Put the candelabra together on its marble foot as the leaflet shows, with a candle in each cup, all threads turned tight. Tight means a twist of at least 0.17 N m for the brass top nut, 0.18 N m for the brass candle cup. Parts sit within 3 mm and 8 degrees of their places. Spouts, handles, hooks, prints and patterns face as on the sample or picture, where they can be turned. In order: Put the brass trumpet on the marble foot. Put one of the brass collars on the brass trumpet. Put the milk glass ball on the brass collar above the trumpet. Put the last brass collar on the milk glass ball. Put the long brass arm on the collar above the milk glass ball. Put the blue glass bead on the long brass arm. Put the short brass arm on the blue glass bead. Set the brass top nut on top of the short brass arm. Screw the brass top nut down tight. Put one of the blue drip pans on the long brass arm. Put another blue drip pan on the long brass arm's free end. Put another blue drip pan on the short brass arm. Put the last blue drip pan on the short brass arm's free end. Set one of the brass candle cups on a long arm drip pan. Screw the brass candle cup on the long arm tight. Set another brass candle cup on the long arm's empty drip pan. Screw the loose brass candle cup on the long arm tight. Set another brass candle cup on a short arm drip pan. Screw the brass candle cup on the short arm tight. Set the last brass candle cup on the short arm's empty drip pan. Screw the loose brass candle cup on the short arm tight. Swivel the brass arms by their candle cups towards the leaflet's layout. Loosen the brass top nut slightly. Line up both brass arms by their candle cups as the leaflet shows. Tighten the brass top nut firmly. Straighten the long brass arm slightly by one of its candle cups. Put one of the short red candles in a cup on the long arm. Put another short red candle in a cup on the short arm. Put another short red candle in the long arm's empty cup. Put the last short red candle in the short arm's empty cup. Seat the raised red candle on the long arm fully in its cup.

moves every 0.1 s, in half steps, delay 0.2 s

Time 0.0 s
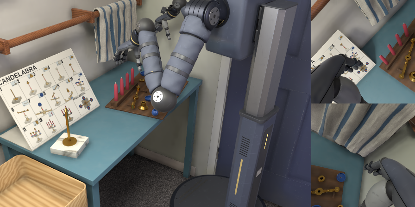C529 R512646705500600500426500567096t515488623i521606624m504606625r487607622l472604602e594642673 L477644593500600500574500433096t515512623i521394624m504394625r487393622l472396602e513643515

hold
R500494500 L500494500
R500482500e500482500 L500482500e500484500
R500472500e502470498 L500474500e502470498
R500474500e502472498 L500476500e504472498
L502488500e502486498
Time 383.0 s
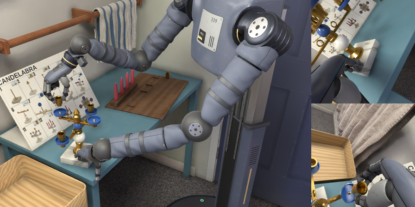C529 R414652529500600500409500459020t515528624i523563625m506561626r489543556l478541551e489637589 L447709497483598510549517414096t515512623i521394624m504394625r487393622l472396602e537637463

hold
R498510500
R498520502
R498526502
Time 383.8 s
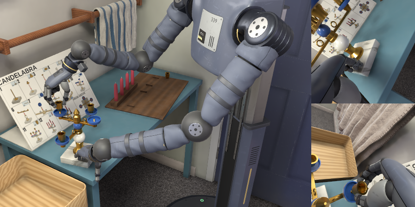C529 R413658529500600500409500459020t514528624i523563625m506562626r489543556l478542551e491638589 L447709497483598510549517414096t515512623i521394624m504394625r487393622l472396602e537637463

hold
R498500500
hold
hold
R500504500t502514496m500492497 L502502500
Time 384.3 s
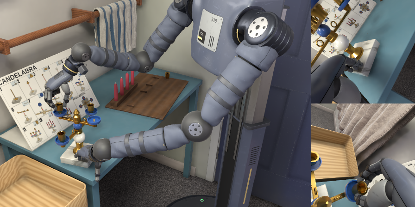C529 R413660529500600500409500459020t514528624i523563625m506562626r489543556l478542551e491639590 L447709497483598510549517415096t515512623i521394624m504393625r487393622l472396602e537637463

R500506500500504500500 L502498500
R500504500500526500500 L502496498
R500502500500552500500 L500494498m501501500
R502502500500576498500e506508444
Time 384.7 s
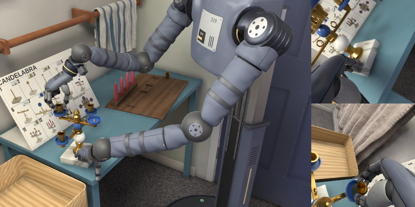C529 R413661529500600500408500460020t515527624i524563625m507561626r489543556l478542551e492639589 L447709497484598509549516414096t515512623i521394624m504394626r487393622l472396602e537637462

R502502498500594498500e488494445 L500498500m500499499
R502504498502602498500e463476455 L500500500
R502502500502600500500e462470447
R502502500502586500500 Lm500499500
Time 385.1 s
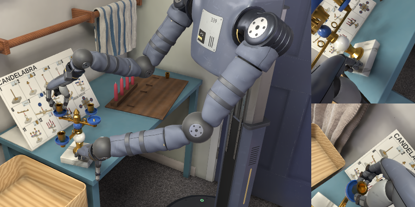C529 R413661529500600499403501523020t515528624i524563625m507561626r489543556l478542551e492640579 L447708497484598509549516414096t515512623i521394624m504395625r487393622l472396602e537637462

R500502498502566500500
R500502498500536500500
R500502500500512498500
R500502500
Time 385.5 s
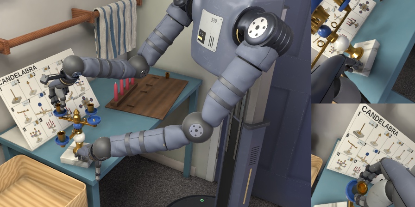C529 R414661529500600500431500573020t515528624i524563625m507562626r489543556l478542551e487635566 L447708497484598509549516414096t515512623i521394624m504394625r487393622l472396602e537637462

hold
Rt501511498i499495499m499495498
R500502500500498500500t500504499i500498499m500498499
R500502500500492500500t500499500i500501500m500501500
R500502500500470500500t500498500i500502500m500502500
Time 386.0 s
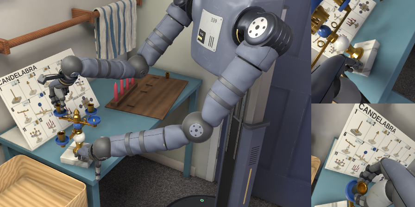C529 R414661529500600500433500574020t515528624i524563625m507562626r489543556l478542551e486634565 L447708497484598509549516414096t515512623i521394624m504393625r487393622l472396602e537637462

R500500500500446500500t500497500i500503500m500503500e505514559
R498500500498420500500t500496500i500504500m500504500
R498500500498402500500t500497500i500505500m500508499r500498504l501498503
R500500502500394500500t500499500r500499504l500499503
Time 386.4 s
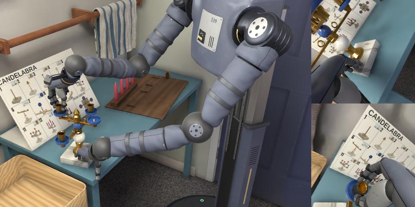C529 R414661529500600501418500557024t515525624i524566625m506564626r489543556l478542551e487636571 L447708497484598509549516414096t515512623i521394624m504393625r487393622l472396602e537637462

R500498502500394500500m500503500r500498507l500499504
R498498500498394500500e483470593
R498498498498394500500m500499500r500500503l501498504
R498498500498396500500r500500502
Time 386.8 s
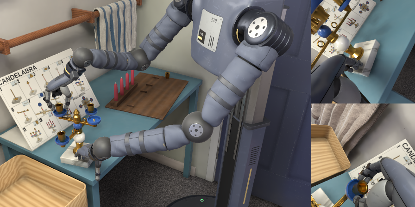C529 R414661529501600501400501493033t515523624i524570625m506571625r490541560l478541554e487636592 L447708497484598509549516414096t515512623i521394624m504393625r487393622l472396602e537637462

R498498500498398500500r500500502l501499503
R496498500498398500500
R496498500498398498500r500500501
R498498500498396498500
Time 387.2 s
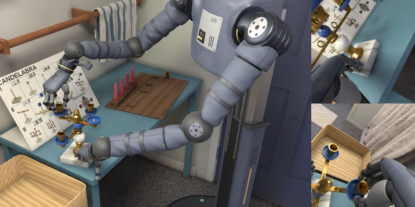C529 R414661529500600502443501418033t515523624i524571625m506570625r490540565l478539558e481626604 L447708497484598509549516414096t515512623i521394624m504393625r487393622l472396602e537637462

R498498498498394500500
R500498496498394500500
R502498496500394500500
R502498498500408500500
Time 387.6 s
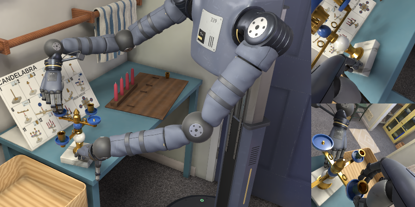C529 R413661529500600501518501402033t515523624i524571625m506570625r490540566l479539559e470617596 L447708497484598509549516414096t515512623i521394624m504393625r487393622l472396602e537637462

R500496498500426500500
R500498500500456500500
R500500502502484500500
hold
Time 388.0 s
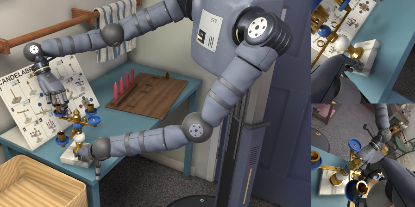C529 R413661528500600500577500436033t515523624i524571625m506570625r490540566l479539559e461604575 L447708497484598509549516414096t515512623i521394624m504393625r487393622l472396602e537637462

R500500502500500502500
hold
hold
hold
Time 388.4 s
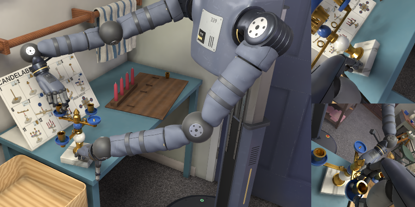C529 R413661528500600500581500442033t515523624i524571625m506570625r490540566l479539559e460602572 L447708497484598509549516414096t515512623i521394624m504393625r487393622l472396602e537637462

hold
hold
R502498502
hold
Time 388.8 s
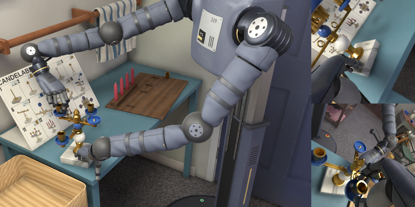C529 R413661528499600500581500442033t515523624i524571625m506570625r490540566l479539559e460602572 L447708497484598509549516414096t515512623i521394624m504393625r487393622l472396602e537637462

hold
hold
R500500500500498498500t500505500i500495500m500495500
hold
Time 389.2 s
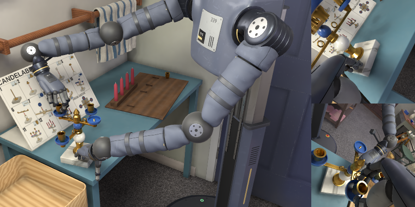C529 R413661529499600500581500442033t515523624i524571625m506570625r490540566l479539559e461602573 L447708497484598509549516414096t515512623i521394624m504393625r487393622l472396602e537637462

R500500500500498500500i500495500m500495500
Rt500504500i500495500m500495500
Rt500499500i500494500m500495500
R500500498500504500500i500499500m500498500
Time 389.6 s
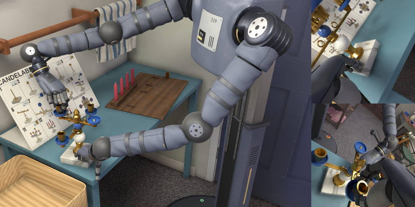C529 R413661529500600500582500443024t515527624i524566626m506565625r490540566l479539559e460601571 L447708497484598509549516414096t515512623i521394624m504393625r487393622l472396602e537637462

R500500500500528500500t501506499i499497499m500498499
R500500502500556500500t501513497i499495498m500497498r500500497l500501498
R500500502500580500500t501517496i499493498m500495498l501500497
R502500502500598500500t502515496m499495498r500500497l501501497
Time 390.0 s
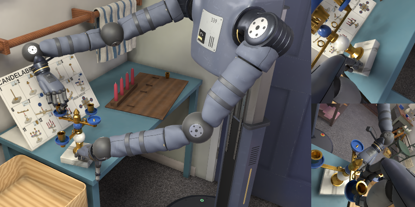C529 R413661528500600500573500431021t515527624i524564626m506562625r490540566l479539559e461604575 L447708496484598509549516414096t515512623i521394624m504393625r487393622l472396602e537637462

R502500500498606500500i499492498m499494498r500500497l501501498
R502500500498608500500t504514496l500500498
R502500498500606500500r500500497l500500498
R504500498500602500500e554548532
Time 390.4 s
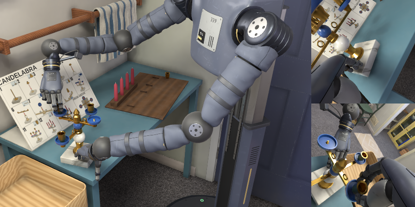C529 R413661529500600500507500400019t513529624i524563626m506562625r490540562l479540556e470617595 L447708497484598509549516414096t515512623i521394624m504393625r487393622l472396602e537637462

R504500498500602502500r500501497l500501498e554556502
R502500496500602502500
R502500496500604500500
R502500496500606500500r500501498l500501498
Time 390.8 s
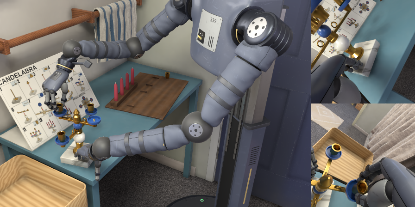C529 R413661529500600500435500424019t514529624i524563626m506562625r490541559l478541553e482628603 L447708497484598509549516414096t515512623i521394624m504393625r487393622l472396602e537637462

R502500496500608500500
R500500494502608500500
R500500494502608500500t504514496r500501499
R500500494502606500500e490492397
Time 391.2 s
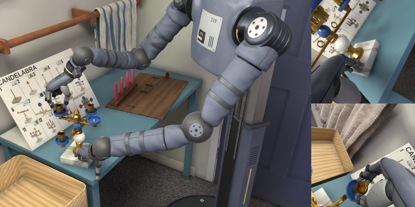C529 R413661529500600499400500495019t514529624i524563626m506562625r490542556l478542551e488636592 L447708497484598509549516414096t515512623i521394624m504393625r487393622l472396602e537637462

R500500494502594500500
R498498494504574498500
R498498494502544498500
R498498496502516500500
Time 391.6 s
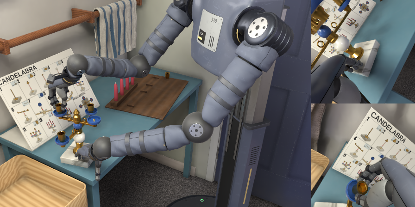C529 R414661529499600499423500564019t514529624i524563626m506562625r490542556l478542551e488636571 L447708497484598509549516414096t515512623i521394624m504393625r487393622l472396602e537637462

R500498496
hold
Rt504512497i498493498m500495498
Rt502505499i499497499m500498499
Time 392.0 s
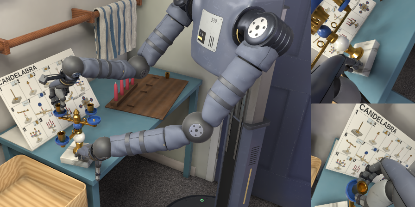C529 R414661529499600500432500573019t514529624i524563626m506562625r490542556l478542551e487635565 L447708497484598509549516414096t515512623i521394624m504393625r487393622l472396602e537637462

R498498496500496498500t500499500i500501500m500501500
R498500496500476498500t500498500i501502500m500502500
R498500496500450500500t500497500i500503500m500503500
R500500498500424500500t500496500i500504500m500504500e506514579
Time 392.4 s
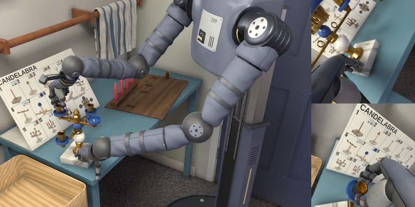C529 R414661529500600500430500571022t513527624i524565626m506563625r490542556l478542551e487634565 L447708497484598509549516414096t515512623i521394624m504393625r487393622l472396602e537637462

R502500500500404500500t501496500i500505500m500506500r500500503l500499503
R502500500500394500500t501498500m501506500r500499504
R502500500500392500500m501504500r500498507l501498506
R500500500500392500500t501500500m500501500l501499503
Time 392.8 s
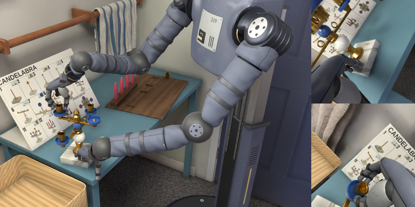C529 R413661528500600500404500527030t514524624i524569626m506568625r490542556l478541551e488637581 L447708497484598509549516414096t515512623i521394624m504393625r487393622l472396602e537637462

R498500500500394500500m500499500r500500504l500500503
R498500502500396500500r500500502l500500502
R498500502498398498500r500500502
R498500502498398498500
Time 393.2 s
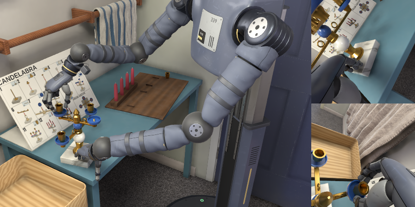C529 R414661528500600501420500440033t515523624i524571626m506571625r490541564l478540557e485632600 L447708497484598509549516414096t515512623i521394624m504393625r487393622l472396602e537637462

R498500502498398500500r500500501l501500501
R498500500498396500500r500500501
R500498498500394498500
R500498498500394500500l500499501
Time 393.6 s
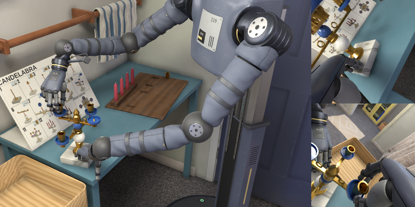C529 R414661529500600500485500401033t515523624i524571626m506570625r490541565l479540559e476622603 L447708497484598509549516414096t515512623i521394624m504393625r487393622l472396602e537637462

R500498498500394500500
R500498498500404500500
R500498498500422500500
R500500500500450500500
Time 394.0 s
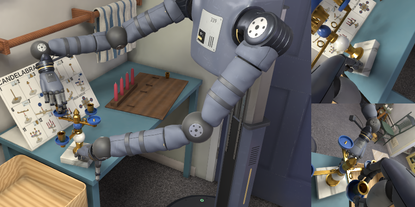C529 R413661528500600500560500420033t515523624i524571626m506570625r490540566l479539560e465611586 L447708497484598509549516414096t515512623i521394624m504393625r487393622l472396602e537637462

R500498502500478500500
hold
hold
Ri500497499m500499500
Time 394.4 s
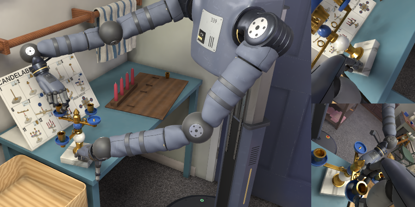C529 R414661528501600499582499443033t515523624i524571626m506570625r490540566l479539560e460601571 L447708496484598509549516414096t515512623i521394624m504393625r487393622l472396602e537637462

R500502498502500502500t500504500i500493499m500495500
R500502500502498502500
Rt500504500m500495500
R500498500500498500500t500504500m500495500
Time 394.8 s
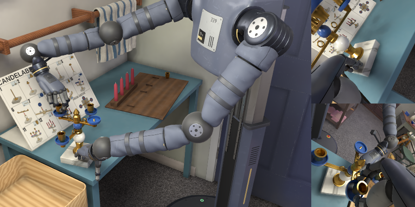C529 R413661528500600500582500443029t515524624i524568625m506569625r490540566l479539560e460601571 L447708497484598509549516414096t515512623i521394624m504393625r487393622l472396602e537637462

Rt500504500i499501500m500495500
R500500500502506500500t500501500i499500500m500499499
R500500500502530500500t500506498i499496499m500497498r500500499l500501499
R500500502500554500500t501512497i499494499m500495497r500500497l501500497
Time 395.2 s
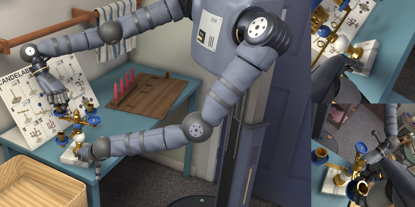C529 R413661529500600500583500444022t515527625i524566625m506563626r490540566l479539560e460601571 L447708497484598509549516414096t515512623i521394624m504393625r487393622l472396602e537637462

R500500502498580500500l501500497
R502500502498598500500t502512497i499495499m500495498r500500497l501501497
R502500502500606500500t502512496i499494498r500500497l501500497
R502500500500608500500m499494498r500500497l500500498
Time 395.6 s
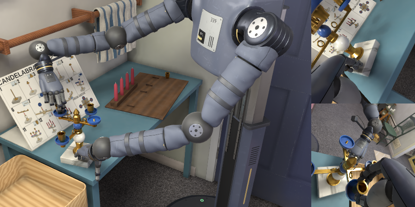C529 R413661529500600501547501412020t515529624i523564625m507563625r490540563l479539557e464610584 L447708497484598509549516414096t515512623i521394624m504393625r487393622l472396602e537637462

R502500500500606502500t502512497r500500497l500500498
R502500498498602502500e553546536
R502500498498602502500m500495498r500501497l500501498e552552508
R502500498500604500500
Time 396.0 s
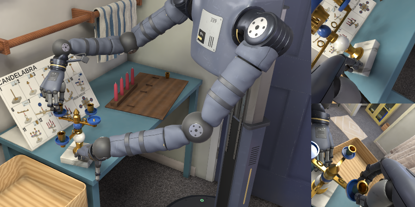C529 R413661529501600501469502405019t514529624i523564625m506563625r490540560l479540554e475622602 L447708497484598509549516414096t515512623i521394624m504393625r487393622l472396602e537637462

R500500498500604500500
R500500498500606500500t503512497r499501498l500501499
R500500498502608500500
R500500498502608500500
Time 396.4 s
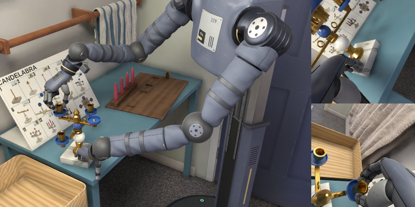C529 R413661529501600499411501454019t514529624i523564625m506563625r490541557l479540552e485632600 L447708497484598509549516414096t515512623i521394624m504393625r487393622l472396602e537637462

R500500498502608500500
R498500498502608500500e494494397
R498500498504594500500
R498500498504574500500
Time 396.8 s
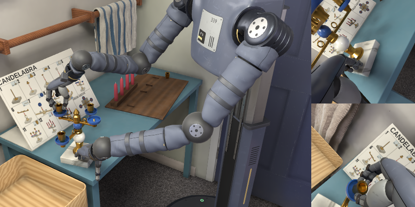C529 R414661529501600498406502534020t515529624i523564625m506562624r490542556l478541551e488637582 L447708497484598509549516414096t515512623i521394624m504393625r487393622l472396602e537637462

R498498498502544500500
R498498498502518500500
hold
hold
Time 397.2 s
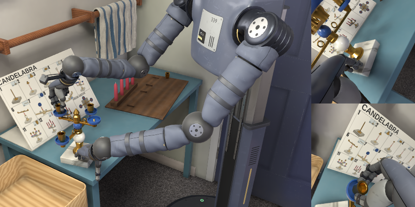C529 R414661529500600499431501572020t514529624i523564625m506562625r490542556l478541551e487634567 L447708497484598509549516414096t515512623i521394624m504393625r487393622l472396602e537637462

R498500498500498500500t502511497i500495499m500496499r500501500
R498500498500492500500t501505499i500498500m500498500
R498498500500470498500t500499500i500501500m500501500r500499500
R498500500502444498500t500498500i500502500m500502500r500499500e502510556
R498500498502418500500t500497500i500503500m500503500
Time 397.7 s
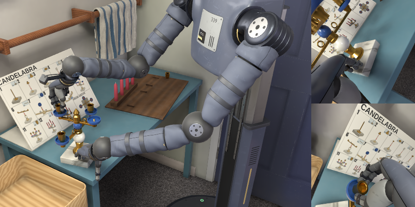C529 R414661529500600499430501571020t514528624i523564625m506563625r490542556l478541552e487634567 L447708497484598509549516414096t515512623i521394624m504393625r487393622l472396602e537637462

R500500500500402500500t500497500i500504500m500504500
R502500500500394500500i500502500
R502500500500392500500i500501500m500503500r500500502l500499502
R500500500498392498500i500501500m500503500l500499504
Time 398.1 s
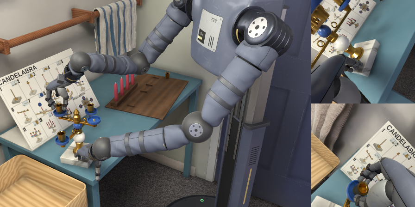C529 R413661529501600500403501522027t514525624i523567625m506566625r490541557l478541552e488637582 L447708497484598509549516414096t515512623i521394624m504393625r487393622l472396602e537637462

R500500500498394498500r500499505l500499503
R498500500498396500500i500501500l501498503
R498500500498396500500i500501500l501498503
R498498502498398500500r500500502l501499503
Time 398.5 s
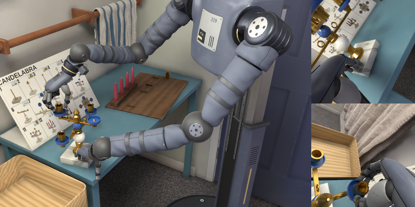C529 R414661529501600501412501453030t514524624i523569625m506569625r490541559l478540554e484631600 L447708497484598509549516414096t515512623i521394624m504393625r487393622l472396602e537637462

R498500502498398500500t501500500r500500502
R500500500500396500500r500500502
R500498498500394500500r500500502l500500501
R500498498500394500500r500500502
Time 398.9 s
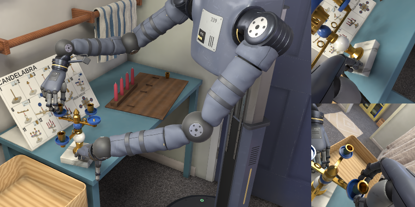C529 R413661529500600501480501402031t514524624i523570625m506570625r490540563l479538558e476622602 L447708497484598509549516414096t515512623i521394624m504393625r487393622l472396602e537637462

R500498498500394500500r500500502l500501501
R500498498500408500500
R500498498500426500500
R500500502500456500500
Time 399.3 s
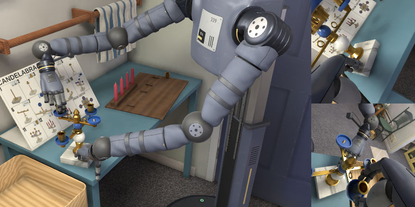C529 R413661529500600501557501418031t515524624i523570625m506570625r490540565l478539559e464610584 L447708497484598509549516414096t515512623i521394624m504393625r487393622l472396602e537637462

R500500502500484500500
hold
R500500502502500500500
hold
